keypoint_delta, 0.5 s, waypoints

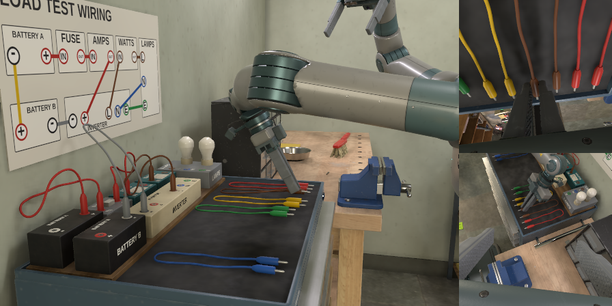R 348 -83 1369, -46 76 -45, -69 0 72, 128. L 160 315 1111, 47 87 -13, 26 0 97, 11. Base. Camera 344, 0 20 98, 100 1 0

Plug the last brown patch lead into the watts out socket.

R500500500500500500500500500 L454421496367529525367529549 B500500500
